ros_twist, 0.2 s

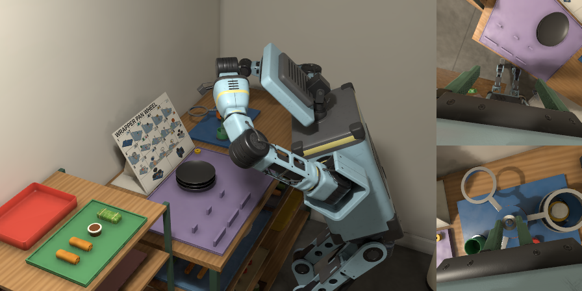R 491 -664 975, 44 -15 -89, -34 -94 -1, 27. L 425 76 1266, 0 0 -100, 0 -100 0, 110. Base. Camera 286 1674 2193, 9 -84 -54, -99 -10 0

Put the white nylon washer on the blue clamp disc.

right_twist: {linear: {x: -0.001, y: 0.000, z: -0.046}, angular: {x: 0.00, y: 0.00, z: 0.00}}
right_gripper: {position: 0.000}
left_twist: {linear: {x: 0.000, y: 0.000, z: 0.000}, angular: {x: 0.00, y: 0.00, z: 0.00}}
left_gripper: {position: 0.110}
cmd_vel: {linear: {x: 0.000, y: 0.000}, angular: {z: 0.00}}
